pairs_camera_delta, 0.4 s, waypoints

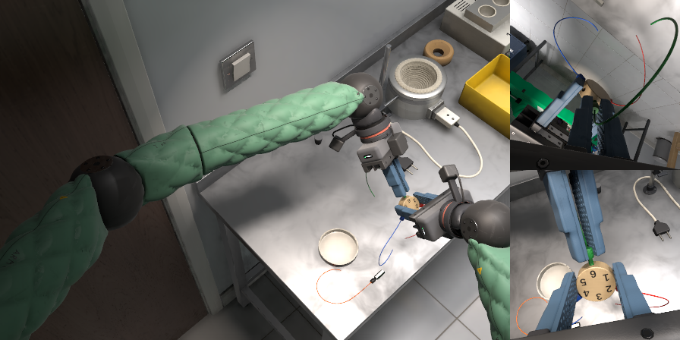R 310 69 1118, -37 -12 92, 82 -51 26, 39. L 291 37 1116, 45 85 27, 55 -50 67, 7. Camera 1190, -6 -53 -85

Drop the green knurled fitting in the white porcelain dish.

R: position x=+0 y=-1 z=+1 rotation rx=+0.0 ry=+0.2 rz=+0.0 grip=-9 | L: position x=-1 y=-3 z=-2 rotation rx=-23.6 ry=-45.1 rz=-13.9 grip=-7
